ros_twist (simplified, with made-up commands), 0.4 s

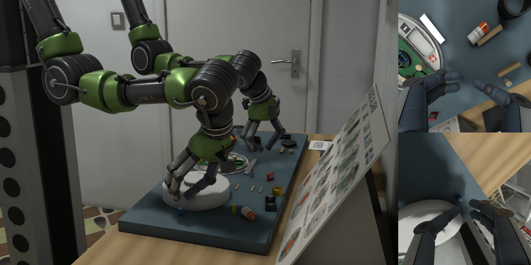R 496 -297 79, -50 -12 -86, -50 -77 39, 17, tips 0 -18 146, 12 17 147, -12 17 147. L 581 70 53, -3 -1 -100, 67 74 -3, 19, tips 0 21 133, 12 -14 131, -12 -14 131. Base. Camera 798 -1022 431, -33 90 -28, 94 33 -3

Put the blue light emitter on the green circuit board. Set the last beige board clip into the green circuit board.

right_twist: {linear: {x: 0.000, y: -0.001, z: 0.002}, angular: {x: -0.15, y: -0.40, z: 1.21}}
right_gripper: {position: 0.017}
right_thumb: {thumb_x: 0.000, thumb_y: 0.000, thumb_z: 0.000}
right_index: {index_x: 0.000, index_y: 0.000, index_z: 0.000}
right_middle: {middle_x: 0.000, middle_y: 0.000, middle_z: 0.000}
left_twist: {linear: {x: 0.127, y: 0.101, z: -0.033}, angular: {x: -0.03, y: 0.05, z: 0.69}}
left_gripper: {position: 0.018}
left_thumb: {thumb_x: 0.000, thumb_y: -0.046, thumb_z: -0.018}
left_index: {index_x: 0.000, index_y: -0.003, index_z: 0.000}
left_middle: {middle_x: 0.000, middle_y: -0.002, middle_z: 0.002}
cmd_vel: {linear: {x: 0.000, y: 0.000}, angular: {z: 0.000}}
